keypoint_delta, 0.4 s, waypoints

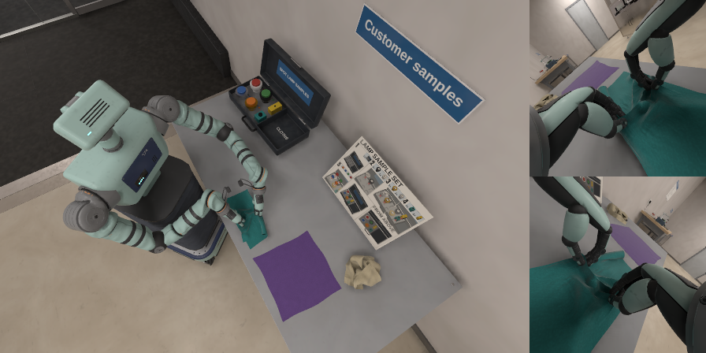R -134 1185 348, 17 98 11, 71 -4 -71, 0, tips 14 37 102, 18 48 104, 3 49 103. L -62 1184 390, -18 98 -9, -28 4 96, 0, tips 14 -37 102, 17 -49 104, 3 -48 104. Base. Camera 1207, -1 90 44, 100 2 0

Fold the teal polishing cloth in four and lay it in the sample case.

R499484499501500501501500501t501507497i499493497m500498500 L500484500499500504502500496t501492497i500507497m500501500 B500500500
